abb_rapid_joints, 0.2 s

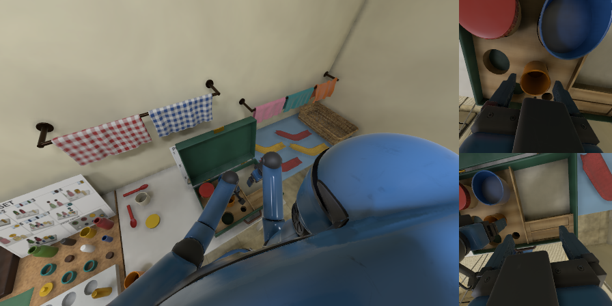R joints 30 -7 128 6 -111 -27, 396 -359 211, 17 0 -99, 0 -100 0, 94. L joints -54 29 61 -1 -88 54, 420 -206 96, 1 0 -100, 0 -100 0, 78. Torso joints 785. Base. Head -29 51. Camera 141 -38 925, 53 -31 -79, -49 -87 1
T_ROB_R: MoveAbsJ [30.0,-6.8,128.1,5.8,-111.2,-27.4], vmax, fine, tool0;
T_ROB_R: g_MoveTo 93.9;
T_ROB_L: MoveAbsJ [-53.7,28.6,60.6,-1.4,-88.1,53.8], vmax, fine, tool0;
T_ROB_L: g_MoveTo 77.6;
Set_torso [784.7];
Set_base [0.0,0.0,0.0];
Set_head [-29.4,50.9];

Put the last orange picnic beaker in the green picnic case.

T_ROB_R: MoveAbsJ [29.8,-6.9,128.2,5.8,-111.2,-27.3], vmax, fine, tool0;
T_ROB_L: MoveAbsJ [-52.3,25.4,69.6,-1.2,-94.1,52.3], vmax, fine, tool0;
Set_base [0.1,0.0,0.0];
